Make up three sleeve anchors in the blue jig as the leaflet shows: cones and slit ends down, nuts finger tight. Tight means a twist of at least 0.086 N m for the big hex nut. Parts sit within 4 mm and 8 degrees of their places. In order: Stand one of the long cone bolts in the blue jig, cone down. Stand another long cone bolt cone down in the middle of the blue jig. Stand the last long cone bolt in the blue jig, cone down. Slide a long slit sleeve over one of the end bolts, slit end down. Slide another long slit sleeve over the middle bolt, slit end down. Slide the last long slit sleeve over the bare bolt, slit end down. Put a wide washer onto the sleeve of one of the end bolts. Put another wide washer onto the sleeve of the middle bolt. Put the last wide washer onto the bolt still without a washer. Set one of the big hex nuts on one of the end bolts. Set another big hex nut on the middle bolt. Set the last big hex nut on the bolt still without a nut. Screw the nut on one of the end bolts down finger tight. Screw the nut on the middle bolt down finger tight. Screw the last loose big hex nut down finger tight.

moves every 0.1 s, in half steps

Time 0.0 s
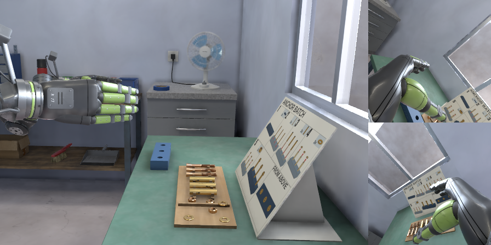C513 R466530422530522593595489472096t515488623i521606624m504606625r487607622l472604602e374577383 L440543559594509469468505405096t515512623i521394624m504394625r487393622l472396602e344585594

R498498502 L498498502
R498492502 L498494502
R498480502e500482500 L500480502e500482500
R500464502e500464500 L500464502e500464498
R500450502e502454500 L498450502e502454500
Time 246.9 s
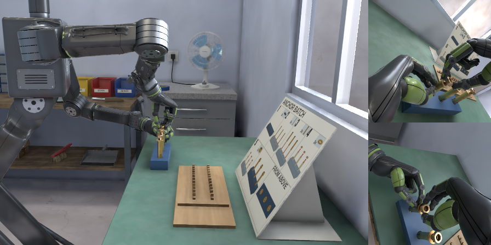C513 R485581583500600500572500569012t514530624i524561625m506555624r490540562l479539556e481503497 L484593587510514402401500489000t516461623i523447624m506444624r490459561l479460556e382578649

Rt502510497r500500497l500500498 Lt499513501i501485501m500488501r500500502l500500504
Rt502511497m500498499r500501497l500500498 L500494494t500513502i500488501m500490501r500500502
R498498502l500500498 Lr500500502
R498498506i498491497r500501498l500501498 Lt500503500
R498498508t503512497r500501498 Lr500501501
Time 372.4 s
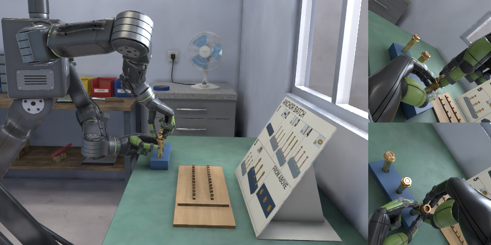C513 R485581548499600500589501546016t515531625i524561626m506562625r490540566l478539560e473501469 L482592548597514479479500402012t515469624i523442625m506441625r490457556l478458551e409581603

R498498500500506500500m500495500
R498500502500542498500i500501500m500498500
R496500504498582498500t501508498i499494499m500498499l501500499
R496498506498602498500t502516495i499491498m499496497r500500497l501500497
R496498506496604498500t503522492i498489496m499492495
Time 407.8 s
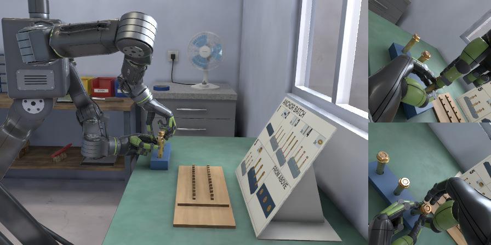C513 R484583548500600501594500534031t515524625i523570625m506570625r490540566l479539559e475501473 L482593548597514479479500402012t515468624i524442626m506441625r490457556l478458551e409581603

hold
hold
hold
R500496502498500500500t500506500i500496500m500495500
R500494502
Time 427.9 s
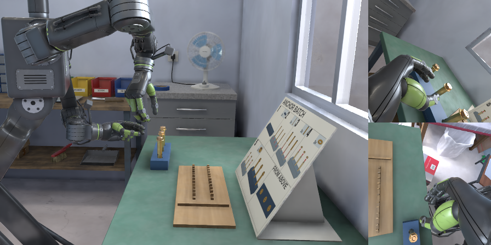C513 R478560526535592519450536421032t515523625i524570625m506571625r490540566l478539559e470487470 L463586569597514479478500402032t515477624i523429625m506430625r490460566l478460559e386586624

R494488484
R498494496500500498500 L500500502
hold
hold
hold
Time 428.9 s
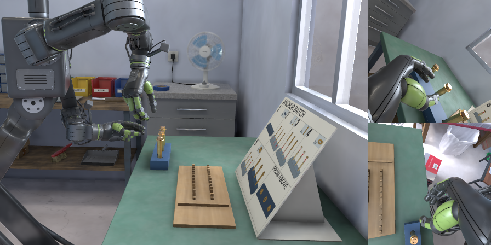C513 R478558524537590521451538422032t515523625i524570625m506571625r490540566l478539559e468486466 L464586569597514479479500402032t515477624i523429625m506430625r490460566l479461560e386586623

R498498502
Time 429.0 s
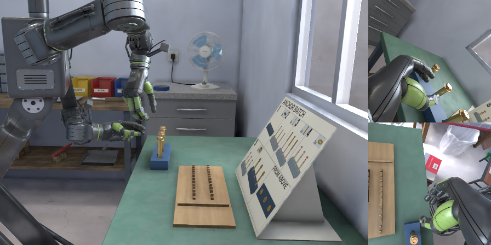C513 R478558524537590521451538422032t515523625i524570625m506571625r490540566l478539559e468486466 L464586569597514479479500402032t515477624i523429625m506430625r490460566l479461560e386586623

done
